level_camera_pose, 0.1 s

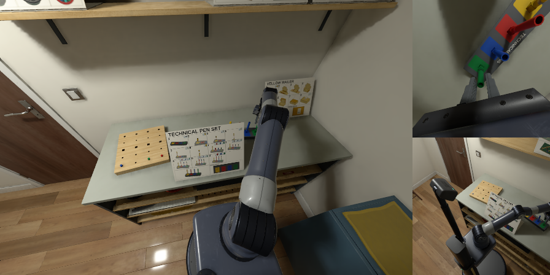R 362 657 697, 1 100 0, -85 1 52, 23. Base. Head -9 49. Camera 1598, 0 76 65, 100 0 0
R591664424501600500415501552023 B500500500 E500500

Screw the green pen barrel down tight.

R591664424501600500415501553000
